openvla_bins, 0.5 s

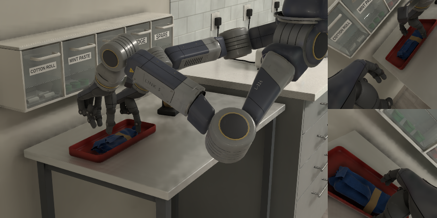R -120 50 1539, 1 95 31, -85 -15 50, 84, tips 15 -3 124, 23 96 125, 6 96 125, -10 41 66, -22 39 60. L -153 40 1258, 0 95 32, 61 25 -75, 42, tips 15 -18 125, 24 -75 125, 6 -75 125, -10 -40 66, -21 -39 60. Base. Camera 1443, -1 -95 -31

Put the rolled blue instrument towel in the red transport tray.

128 129 127 128 128 128 223 128 128 128 128 128 128 128 128 128 128 128 128 128 128 128 129 127 126 128 129 129 112 128 128 128 128 128 128 128 128 128 128 128 128 128 128 128 128 128 128
